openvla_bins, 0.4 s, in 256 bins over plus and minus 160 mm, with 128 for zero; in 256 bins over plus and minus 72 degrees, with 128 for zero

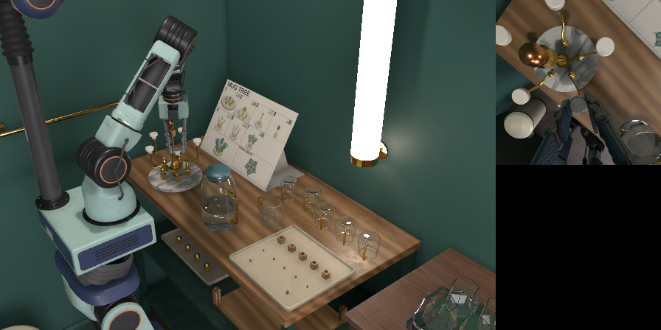R -244 -63 1921, 0 85 53, 100 -4 5, 28. Base. Camera 1894, -2 -86 -51

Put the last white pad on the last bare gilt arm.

128 135 132 128 128 128 34 128 128 128
